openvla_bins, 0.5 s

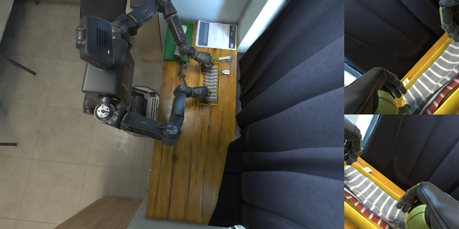R 211 -146 1140, 35 7 93, 93 -12 -34, 21, tips 15 29 124, 21 65 125, 4 65 125, -12 65 121, -28 67 109. L 239 -329 1174, 38 17 91, -89 -20 41, 21, tips 15 -29 124, 21 -65 125, 4 -65 125, -13 -65 122, -28 -67 109. Base. Camera 1922, 0 -20 -98

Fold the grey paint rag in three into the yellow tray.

117 129 108 129 111 131 75 128 125 128 128 131 128 128 130 128 128 131 128 128 131 128 118 117 110 130 110 131 75 128 131 128 128 126 128 128 125 128 128 125 128 128 125 128 128 128 128
